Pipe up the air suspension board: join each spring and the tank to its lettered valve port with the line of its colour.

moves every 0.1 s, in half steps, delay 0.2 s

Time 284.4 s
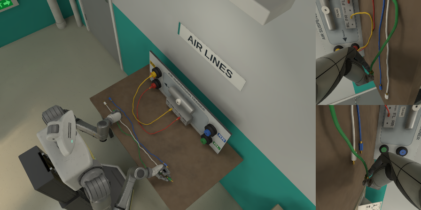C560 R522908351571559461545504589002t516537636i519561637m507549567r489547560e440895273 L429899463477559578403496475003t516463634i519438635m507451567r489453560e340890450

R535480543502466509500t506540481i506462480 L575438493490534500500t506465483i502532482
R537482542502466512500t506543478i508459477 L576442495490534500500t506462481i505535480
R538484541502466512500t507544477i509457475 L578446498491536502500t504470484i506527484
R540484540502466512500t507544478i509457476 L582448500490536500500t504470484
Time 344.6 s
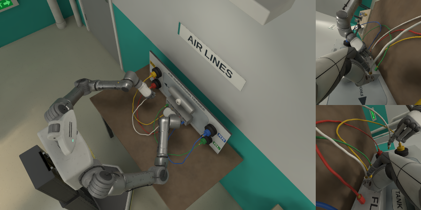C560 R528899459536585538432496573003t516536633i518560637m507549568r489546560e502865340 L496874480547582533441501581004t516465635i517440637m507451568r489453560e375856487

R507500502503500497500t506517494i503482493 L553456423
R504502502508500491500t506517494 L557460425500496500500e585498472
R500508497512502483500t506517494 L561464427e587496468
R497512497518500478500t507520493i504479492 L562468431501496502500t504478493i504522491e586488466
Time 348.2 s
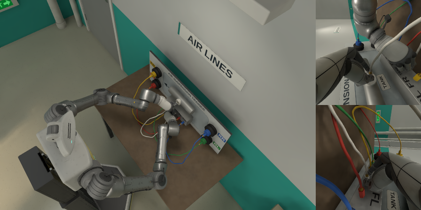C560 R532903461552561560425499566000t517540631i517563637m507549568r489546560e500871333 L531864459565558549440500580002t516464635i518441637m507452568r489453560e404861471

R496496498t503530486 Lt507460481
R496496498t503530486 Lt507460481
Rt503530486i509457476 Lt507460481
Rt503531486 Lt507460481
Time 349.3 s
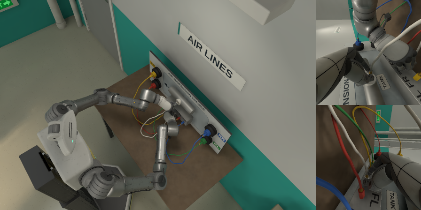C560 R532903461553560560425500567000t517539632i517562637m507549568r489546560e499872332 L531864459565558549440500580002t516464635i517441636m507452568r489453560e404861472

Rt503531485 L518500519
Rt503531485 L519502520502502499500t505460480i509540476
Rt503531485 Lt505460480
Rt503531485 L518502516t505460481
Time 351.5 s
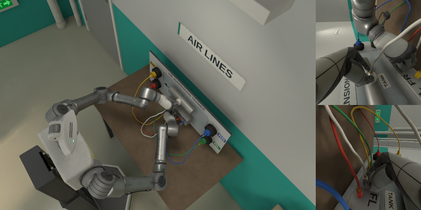C560 R531900460553560561425499567005t516536632i517565636m507549568r489546560e499873331 L531861461567557548442500581007t516467634i517437636m507452568r489453560e404859474

R501458448t498487502i500511499m500498508r500499506 L462452492t499508500i499488499m500503506r500503507
R504452429t498488501i500510500m500499504r500499506 L448450493t498509500i499489500m500501507r500502507e477492519
R503446418t499493501m500498505r500499505 L431458497t499508500i500492501m500499505
R497446414m499500505r500498504 L419472502t499504500m500499504r500500503
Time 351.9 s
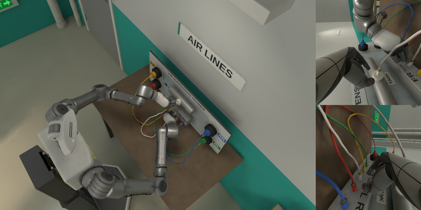C560 R531891450553560560425499567023t514523634i516577635m507547575r489545567e502872321 L524852460567557548442500581020t514476634i516425635m507454575r489456568e400856478

R493446415t500501500r500499503 L413486507t500501500i500498500
R486448416 L410494509t500499500m500500503r500500501
R481446417t500502500 L410502509
R474444421i500499500e504484432 L410506509t500499500
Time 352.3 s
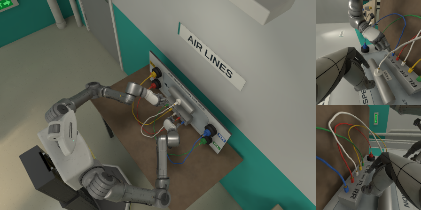C560 R530880431553560560425499567027t514520634i516580635m506547579r489543571e504869303 L506848461567557548442500581027t514479634i516420635m507453579r489457571e386857483

R469442427e500484440 L412504510
R467444437 L418502510
R472454456 L438500509
R480468472 L459498507
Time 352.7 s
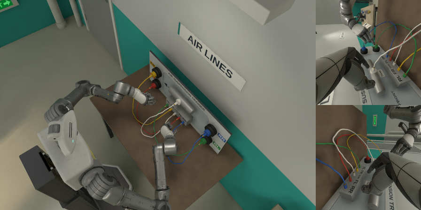C560 R524868416553559560425499567026t514521634i516580635m506547580r489543571e505865289 L487849463567557548442500582026t514479634i516420635m507453580r489457571e368858487

R491484486 L480500504
hold
hold
hold
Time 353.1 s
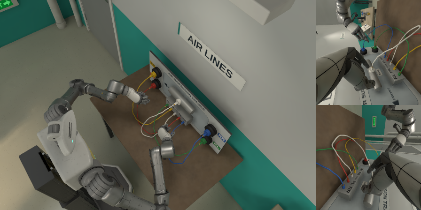C560 R521864412553560560425499567026t514521634i516580635m506547580r489543571e505863286 L482849464567557548442500582026t514479634i516420635m507453580r489457571e362857487

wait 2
R497496500
R497496500
L497496500
hold
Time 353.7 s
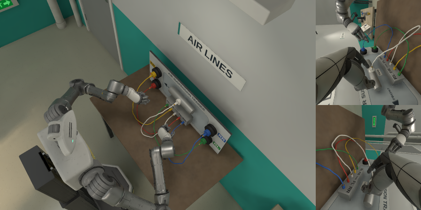C560 R521863412553560560425499567026t514521634i516580635m506547580r489543571e505863286 L482849464567557548442500581026t514479634i516420635m507453580r489457571e362857487

hold
hold
L499500498
hold
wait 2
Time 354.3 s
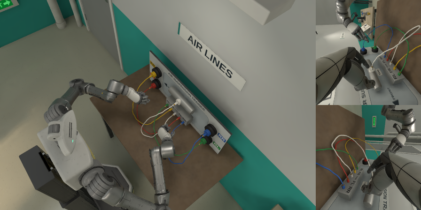C560 R521863412553560560425499567026t514521634i516580635m506547580r489543571e505863286 L482849464567557548442500581026t514479634i516420635m507453580r489457571e362857488

hold
hold
hold
hold
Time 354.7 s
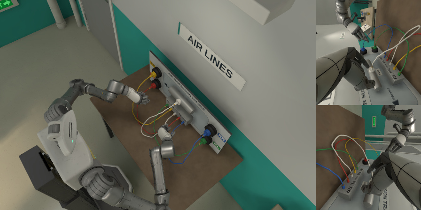C560 R521863412553560560425499567026t514521634i516580635m506547580r489543571e505863286 L482849464567557548442500581026t514479634i516420635m507453580r489457571e362857488

hold
hold
hold
hold
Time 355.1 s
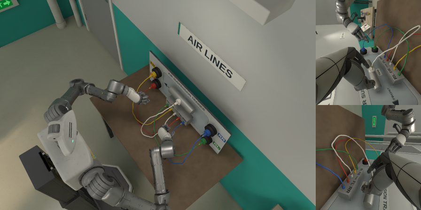C560 R521863412553560560425499567026t514521634i516580635m506547580r489543571e505863286 L482849464567557548442500581026t514479634i516420635m507453580r489457571e362857488

done
